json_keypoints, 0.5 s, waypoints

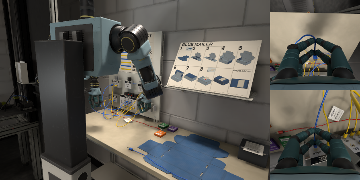R 515 -53 119, 13 22 -97, 19 95 24, 0, tips 19 -7 131, 19 6 130, -19 7 131, -19 -8 131. L 281 199 166, 0 0 -100, 15 99 0, 1, tips 19 9 131, 19 -8 130, -19 -8 130, -19 8 130. Base. Camera -523 -608 520, 84 51 -21, 52 -85 2
{"right": {"points": [499.0, -79.0, 234.6, 512.6, -62.2, 116.1, 516.5, -43.2, 121.0], "thumb": [18.8, -7.2, 130.9], "index": [18.6, 5.7, 130.5], "middle": [-18.6, 7.4, 131.0], "ring": [-18.6, -8.3, 131.2]}, "left": {"points": [280.9, 198.9, 286.3, 282.8, 209.7, 166.4, 279.7, 189.2, 166.3], "thumb": [18.5, 9.0, 130.6], "index": [18.6, -7.9, 129.8], "middle": [-18.6, -7.9, 130.3], "ring": [-18.6, 7.8, 130.1]}, "base": [0.0, 0.0, 0.000]}

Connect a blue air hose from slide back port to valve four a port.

{"right": {"points": [511.0, -82.1, 234.7, 525.1, -65.3, 116.3, 529.0, -46.3, 121.2], "thumb": [18.8, -1.7, 128.3], "index": [18.6, -2.0, 126.9], "middle": [-18.6, -1.5, 127.0], "ring": [-18.6, 1.0, 127.0]}, "left": {"points": [281.0, 199.1, 286.0, 282.7, 209.5, 166.0, 279.7, 189.7, 166.0], "thumb": [18.5, 2.1, 127.6], "index": [18.6, 0.4, 126.5], "middle": [-18.6, 0.4, 126.9], "ring": [-18.6, -0.5, 126.6]}, "base": [0.1, -0.1, 0.000]}
